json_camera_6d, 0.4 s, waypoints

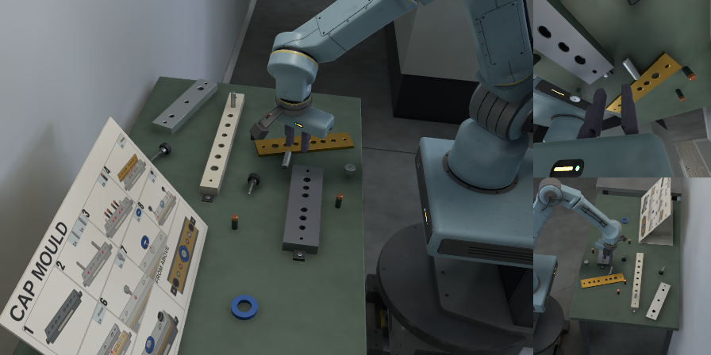R 52 -74 1070, 1 68 73, -85 -38 37, 23. Camera 724, 5 -75 -66
{"arm": {"position": [0.052, -0.074, 1.070], "rotation": [-0.532, 0.627, -0.569, -0.847, -0.384, 0.369], "gripper": 0.023}}

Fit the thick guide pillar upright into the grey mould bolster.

{"arm": {"position": [0.030, -0.057, 1.097], "rotation": [-0.204, 0.854, -0.478, -0.979, -0.167, 0.120], "gripper": 0.023}}
